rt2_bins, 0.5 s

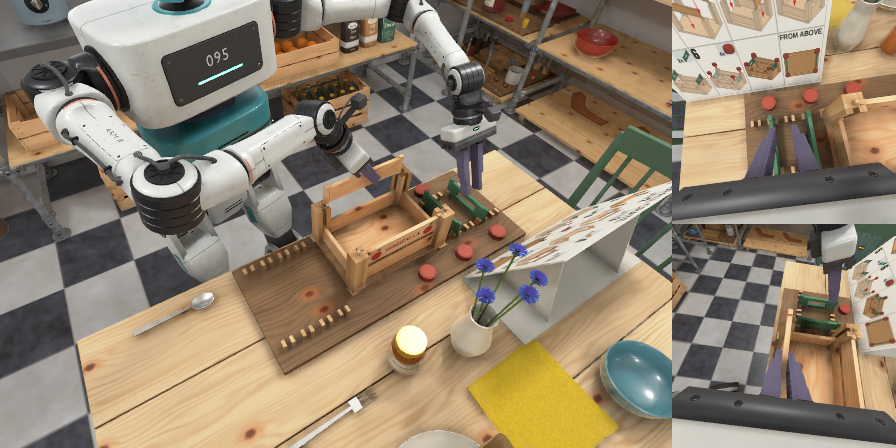R 377 201 167, 15 55 -82, 96 -27 0, 8. L 553 378 123, 41 -11 -91, -27 -96 0, 27. Base. Camera 774 -357 801, -43 47 -77, 73 68 1

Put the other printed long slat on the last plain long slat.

0 130 128 126 128 128 128 255 128 128 128 128 128 128 201 128 128 128
